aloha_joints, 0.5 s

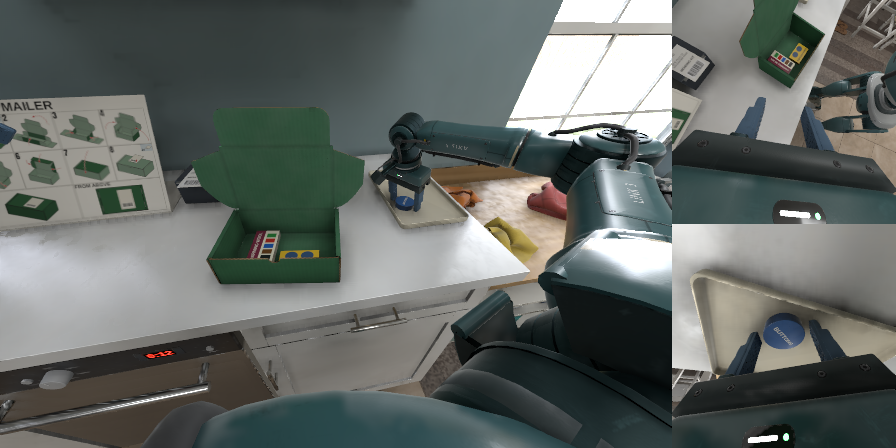R joints 103 71 -105 92 -101 90 -80, 463 -483 936, 4 -26 -96, 98 20 -2, 68. L joints 119 39 -95 65 -37 94 -62, 511 165 1210, -8 -64 -76, -99 13 -1, 50. Torso joints 358. Base. Head -31 40. Camera 103 -43 1296, 66 -39 -64, -51 -86 0
[2.077, 0.686, -1.662, 1.131, -0.652, 1.637, -1.076, 0.46, 1.790, 1.236, -1.839, 1.611, -1.764, 1.568, -1.402, 0.61, 0.358, 0.000, 0.000, 0.000, -0.533, 0.696]

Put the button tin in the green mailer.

[2.077, 0.686, -1.662, 1.132, -0.652, 1.637, -1.076, 0.46, 1.800, 1.237, -1.832, 1.611, -1.760, 1.583, -1.406, 0.40, 0.358, 0.000, 0.000, 0.000, -0.532, 0.696]
